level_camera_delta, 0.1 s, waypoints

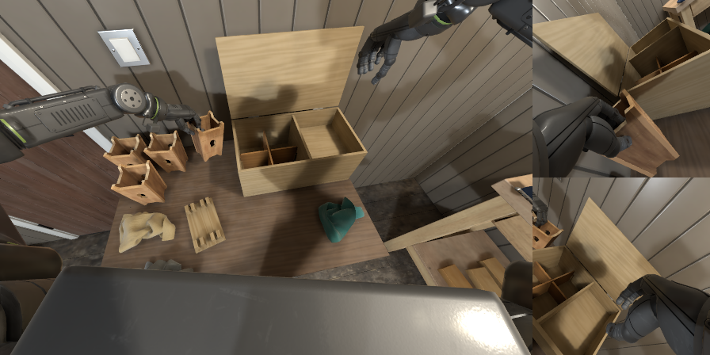R 230 210 408, 0 100 0, -35 0 94, 30, tips 13 18 104, 17 61 105, 4 61 105, -11 61 102, -23 63 92. L -243 423 455, 9 99 8, -75 12 -65, 4, tips 13 -32 104, 20 -48 105, 5 -49 105, -9 -36 47, -18 -35 43. Base. Head 3 57. Camera 612, 0 84 54, 100 0 0

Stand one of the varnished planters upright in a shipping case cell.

R500500500501501500499t500500500i501500500m500500500r500500500l499500500 L500476485503499497496t503485494i498509496m499509495r500501501l500500500 B500500500 E500499
